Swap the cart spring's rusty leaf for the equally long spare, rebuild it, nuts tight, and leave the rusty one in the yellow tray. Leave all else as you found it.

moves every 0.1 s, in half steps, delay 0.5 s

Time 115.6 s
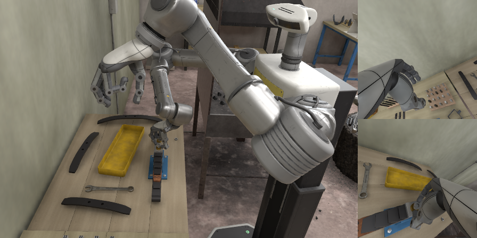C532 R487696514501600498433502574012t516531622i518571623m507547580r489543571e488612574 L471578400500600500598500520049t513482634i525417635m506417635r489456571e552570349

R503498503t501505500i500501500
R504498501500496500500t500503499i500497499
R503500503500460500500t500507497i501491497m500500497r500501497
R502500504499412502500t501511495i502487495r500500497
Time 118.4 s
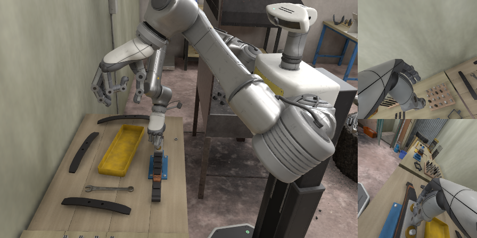C532 R486695514500600500480500402003t518538622i519566623m507549568r489546560e497570579 L471578400500600500598500520049t513482634i525417635m506417635r489456571e552569349

R501498498t501511496
Rt501511496
Rt501511496
R501496498t501511496
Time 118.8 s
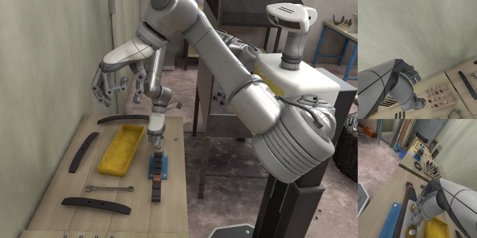C532 R486696514500600500480500402003t518537622i519565623m507549568r489546560e496570579 L471578400500600500598500520049t513482634i525417635m506417635r489456571e552569349

R501492498t501511496
R501490498t501511496
R501490498t501511496
Rt501511496
Rt501511496
Rt501511496
R502500501500498500500t501511497
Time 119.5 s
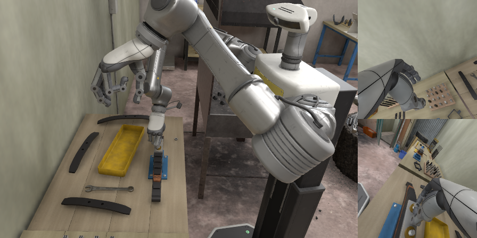C532 R486695514500600500480500402004t518537622i519565623m507549568r489546560e497569579 L471578400500600500598500520049t513482634i525417635m506417635r489456571e552570349

Rt501511497
R502498501t501511497
R503496500t501511496
R503490500
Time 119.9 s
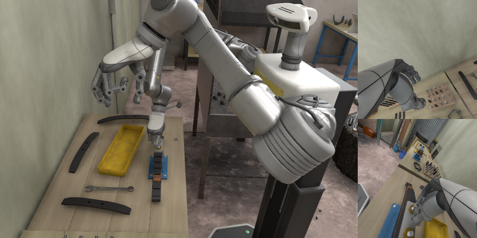C532 R486694514500600500480500402003t518538622i519566623m507549568r489546560e497568579 L471578399500600500598500520049t513482634i525417635m506417635r489456571e552570349

R503482503500502500500
R506476508500504500500
R510478519500508500500
R515484537500514500500
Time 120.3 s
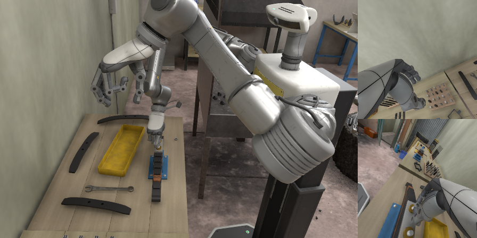C532 R486694514500600500481500402003t518538622i519566623m507549568r489546560e497568578 L471578399500600500598500520049t513482634i525417635m506417635r489456571e552569349

R522494557500520500500
R531504574500528500500
R534512586500534500500e568536607
R536520590500536500500e583552615
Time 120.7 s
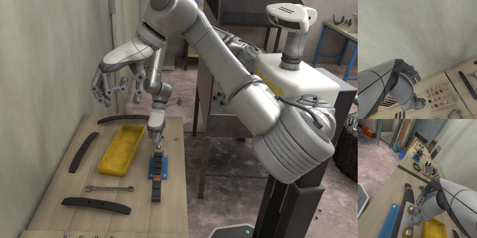C532 R486691515500600500479500402003t518538622i519566623m507549568r489546560e498565579 L471578399500600500598500520049t513482634i525417635m506417635r489456571e552569349

R536532590501536498500e591566609
R534544583501534498500e591576596
R532556576500530500500e582574577
R529564573500528500500
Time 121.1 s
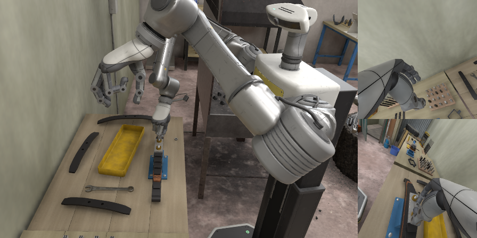C532 R491690528500600499462499407003t518538622i519566623m507549568r489546560e507566593 L471578399500600500598499520049t513482634i525417635m506417635r489456571e552570349

R526564565502526501500
R522554551502522501500
R518546540500518500500
R518544534500514500500
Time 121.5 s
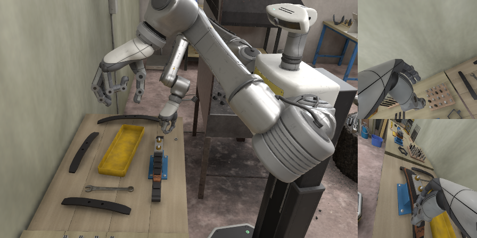C532 R498698547501600500439500421003t518538622i519566623m507549568r489546560e527580618 L471578400500600500598500520049t513482634i525417635m506417635r489456571e552570349

R516546533500514503500
R517546536500516503500
R518544537500516500500
R516540530500512500500
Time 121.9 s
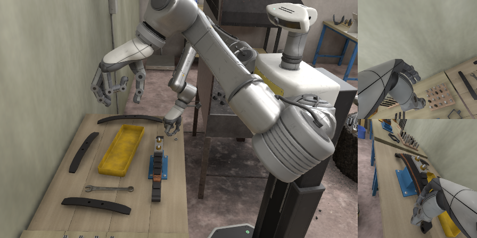C532 R502711560501600500426500433003t518538622i519566623m507549568r489546560e539592627 L471578400500600500598500520049t513482634i525417635m506417635r489456571e552570349

R511534521502508501500
R508528512
R505524504500502500500
R503522500500502500500
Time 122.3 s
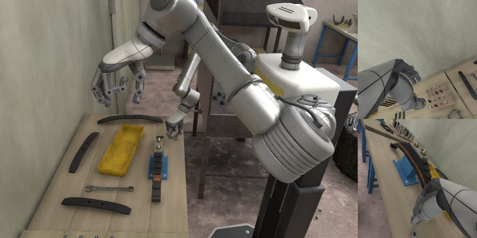C532 R505721568500600500419500441003t518538622i519566623m507549568r489546560e547601631 L471578400501600500598499520049t513482634i525417635m506417635r489456571e552570349

R503518497
R504514498
R503510500t501507498i501494498e513520503
Rt500502500i500498500
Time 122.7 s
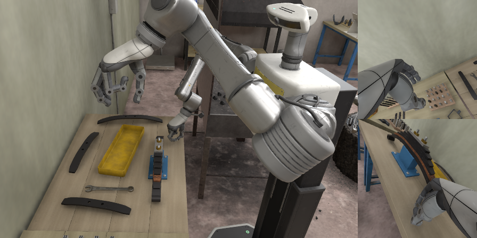C532 R507728572500600500416500445003t518538622i519566623m507549568r489546560e553609634 L471578400500600500598500520049t513482634i525417635m506417635r489456571e552570349

Rt500499500i500501500
hold
Rt500500499
Rt500499500i500501500
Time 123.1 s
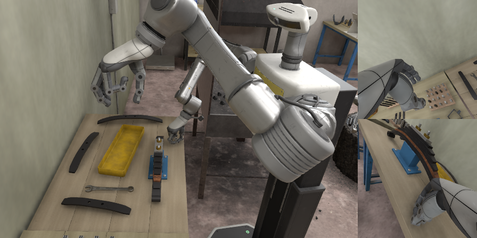C532 R507732572501600500416500446003t518538622i519566623m507549568r489546560e554614634 L471578400500600500598500520049t513482634i525417635m506417635r489456571e552570349

Rt499497500i499504500
Rt499494500i499507501m500499505r500499504
Rt499493500i499507501m500499506r500497507
Rt499494500i499506501m500500506r500497507
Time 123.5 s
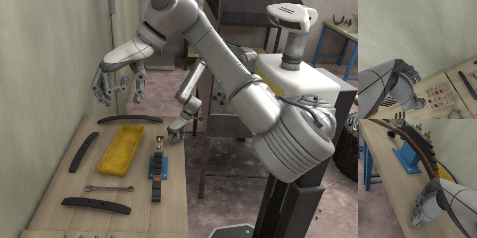C532 R507733572500600500416500446006t517536622i518567623m507549568r489546560e556615634 L471578400500600500598500520049t513482634i525417635m506417635r489456571e552570349

Rt500499500i499505501m500500507r500499506
Ri499504501m500500506r500500504
Rm500499505r500500503
hold
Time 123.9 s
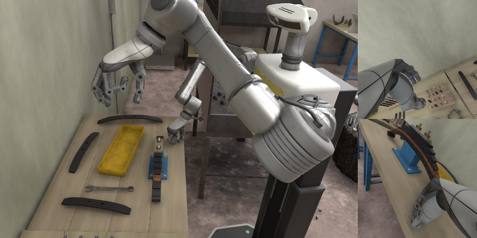C532 R507733572500600500416500446011t517532622i518570623m507548570r489545562e556615634 L471578400500600500598500520049t513482634i525417635m506417635r489456571e552570349

Rr500500501
R501496498t500498500i499504501
R503486497
R501472496e504486501
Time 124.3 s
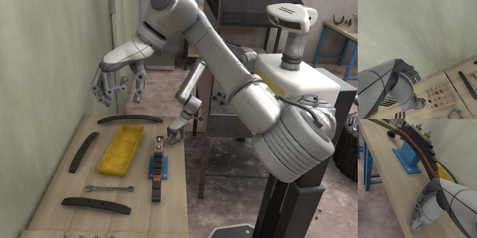C532 R507733572500600500416500446016t516529622i517574623m507548578r489543570e556615634 L471578400500600500598500520049t513482634i525417635m506417635r489456571e552570349

R498450487i500497500e507472504
R493432475e502462504
R485418463
R480410453
R477406448
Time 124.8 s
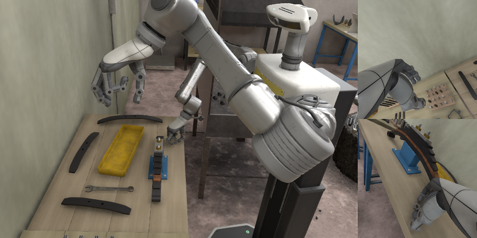C532 R507732572500600500416500446018t516528622i517578624m507547580r489543571e556614634 L471578400500600500598500520049t513482634i525417635m506417635r489456571e552570349

R476408445
R473412439
R471424432
R466444423
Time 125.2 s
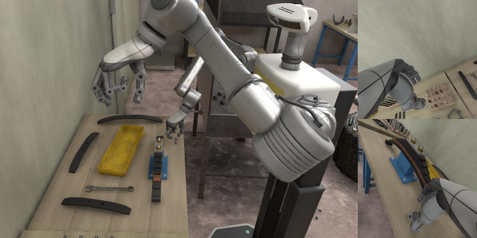C532 R505718567500600500416500446018t516527622i517575624m507547580r489543571e556607635 L471578400500600500598500520049t513482634i525417635m506417635r489456571e552570349

R462468416
R459490413
R463506420
R473516437
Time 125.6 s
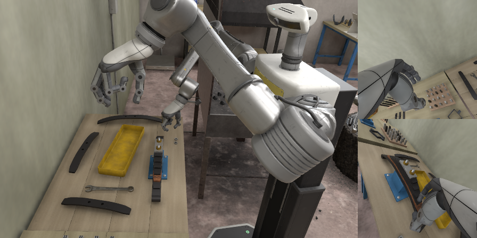C532 R499699555500600501416501446017t516527622i517575624m507547580r489543571e552598633 L471578400501600500598500520049t513482634i525417635m506417635r489456571e552570349

R482522457
R493526478
R498524490
R501520498
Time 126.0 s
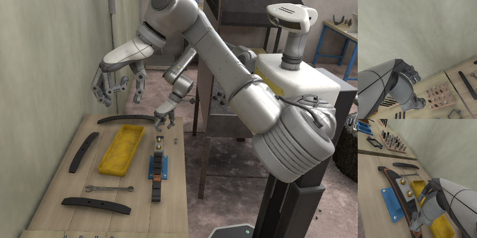C532 R491691538501600500416501446017t516527622i517575624m507547580r489543571e540611629 L471578400500600500598500520049t513482634i525417635m506417635r489456571e552570349

R503514500
Ri500499500
hold
Rt500502500i500498501
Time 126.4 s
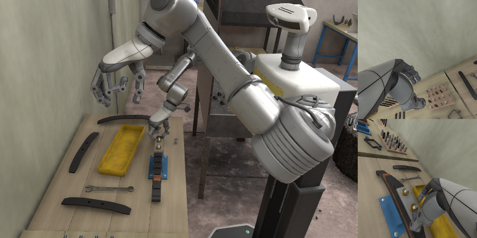C532 R486696528501600500416501446017t516527622i517575624m507547580r489543571e532624623 L471578400500600500598500520049t513482634i525417635m506417635r489456571e552570349

Rt501505500i501496501
hold
Rt501505500i501496500
Rt500499500i500496501
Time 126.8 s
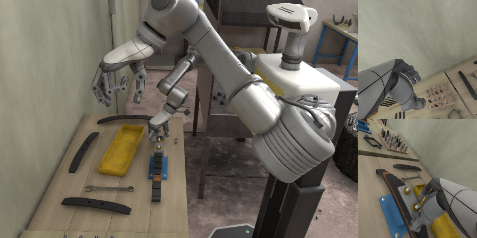C532 R486699528500600500416500446017t516527622i517574623m507547580r489543571e532626623 L471578400500600500598500520049t513482634i525417635m506417635r489456571e552570349

Rt500499500i500496501
R503504500i500496501
Ri500496501
Ri500496501
Rt500501500i499500500
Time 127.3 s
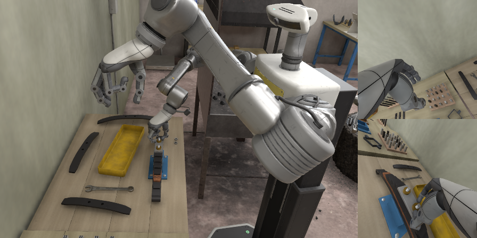C532 R486699527500600500416500446012t516531622i518571623m507547580r489543571e532626623 L471578400500600500598500520049t513482634i525417635m506417635r489456571e552570349

Rt500505499i500498499m500500499r500500499
Rt501506499i501497499m500500496r500500497
Rt500505499
Rt500504499m500500497r500500497
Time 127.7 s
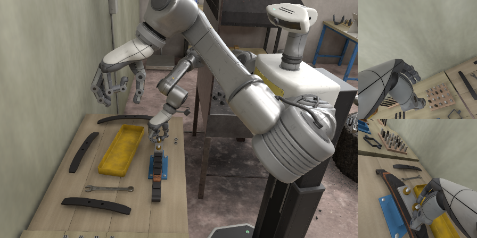C532 R486699527500600500416500446011t516530622i518567623m507547580r489543571e532627622 L471578400500600500598500520049t513482634i525417635m506417635r489456571e552570349

Rt500504499i500496499m500500497r500500497
Rt500504499m500500497r500500497
hold
Rt500504499m500500497r500501497
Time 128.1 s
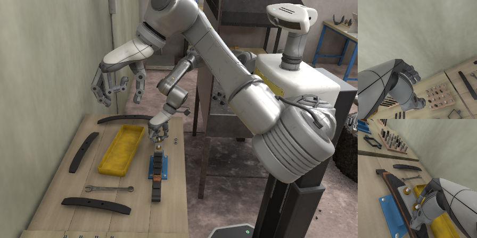C532 R486699527500600500416500446009t516531622i518566623m507547578r489543570e532627622 L471578400500600500598500520049t513482634i525417635m506417635r489456571e552570349

hold
Rt500503500i500498500r500500499
R504502501t500501500i500499500m500500501r500499501
R504500501t500499500i500501500m500500502r500499502
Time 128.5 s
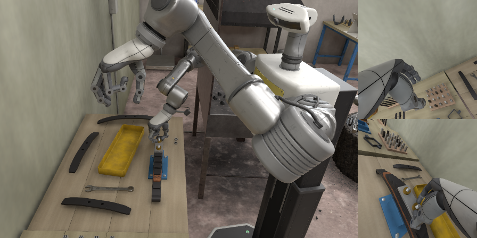C532 R486699527500600500416500446009t517531622i519566622m507547574r489543566e532627622 L471578400500600500598500520049t513482634i525417635m506417635r489456571e552570349

hold
R504498501t500499500i500501500
R506498502t500498500i500501500
R507498504t500497500i500503500
R506502502t500498500
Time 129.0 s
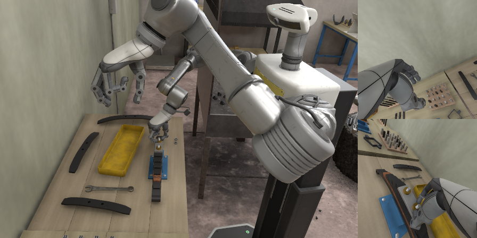C532 R486699527500600500416500446009t517531622i519566623m507547571r489544564e532627622 L471578400500600500598500520049t513482634i525417635m506417635r489456571e552570349

R504504501t500501500
Rt500501500i499501500
Rt500501501i499503502m500500507r500500506
Rt500504501
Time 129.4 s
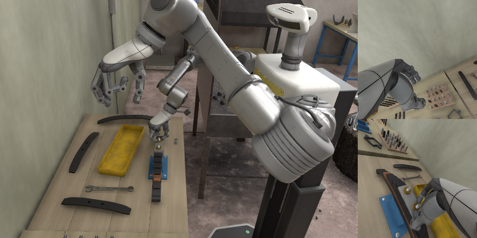C532 R486699528500600500416500446011t516530622i518568623m507547573r489543565e532626623 L471578400500600500598500520049t513482634i525417635m506417635r489456571e552570349

hold
Rt501504500
Rt501505500
Rt500502499i500499500
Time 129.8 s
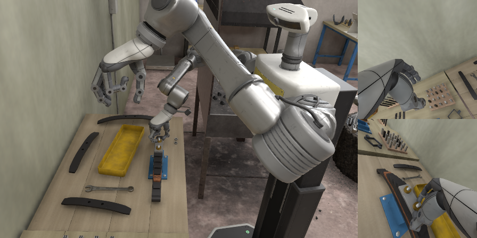C532 R487699528500600500416500446014t516529621i518570622m507547573r489543565e533626623 L471578400500600500598500520049t513482634i525417635m506417635r489456571e552570349

Rt500504499i500496499m500500498r500500498
Rt500504499m500500496r500500497
Rr500500497
Ri500497500m500500497r500500497
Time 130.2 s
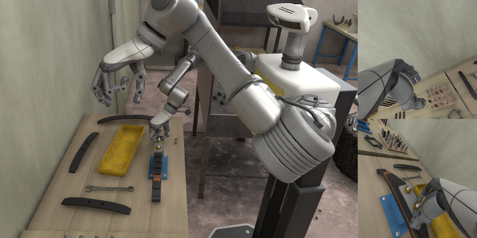C532 R487699528500600500416500446011t517532622i518571623m507547580r489543571e533626623 L471578400500600500598500520049t513482634i525417635m506417635r489456571e552570349

Rt500503499m500500497r500500497
Rm500500497r500500497
Rm500500497r500501497
Rm500500497r500501497
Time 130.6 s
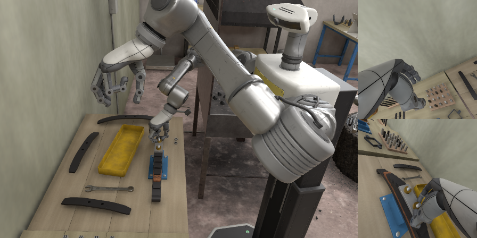C532 R486699528500600500416500446008t517534621i518570622m507547578r489543569e533626623 L471578400500600500598500520049t513482634i525417635m506417635r489456571e552570349

hold
Rm500501498r500501498
hold
R504500501
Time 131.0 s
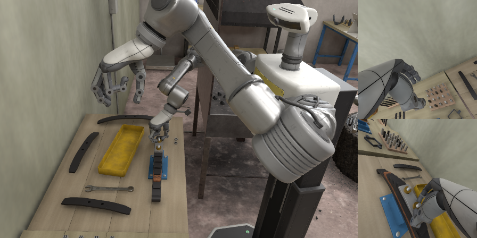C532 R487699528500600500416500446008t517534621i518569622m507547574r489543566e533626623 L471578400500600500598500520049t513482634i525417635m506417635r489456571e552570349

R504496501
R502494501m500500499r500501500
R502490501t500503500i501496499
R503488500t500503500
R504486498
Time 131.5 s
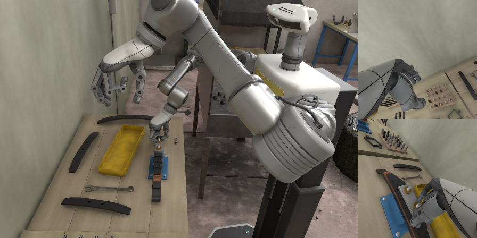C532 R487699528500600500416500446008t517534621i518569622m507548570r489545562e533626623 L471578400500600500598500520049t513482634i525417635m506417635r489456571e552570349

R501486498t500504499
R501486498t500504499i500495499
R503486500t500504499
R503486500t500504499
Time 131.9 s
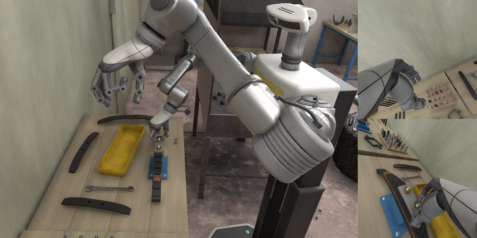C532 R487698528500600500416500446008t517535621i518570623m507548569r489546562e533625623 L470578400501600500598499520049t513482634i525417635m506417635r489456571e552570349

R503486500t500504499
R503486500t500504499
R503484503
R508482509
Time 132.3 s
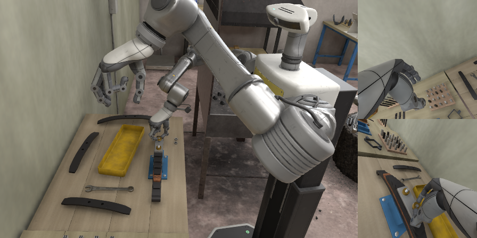C532 R487695528500600500416500446007t517535622i518569623m507548569r489546562e532624623 L471578400500600500598500520049t513482634i525417635m506417635r489456571e552570349

R514486517
R526500534
R537514549
R545526564
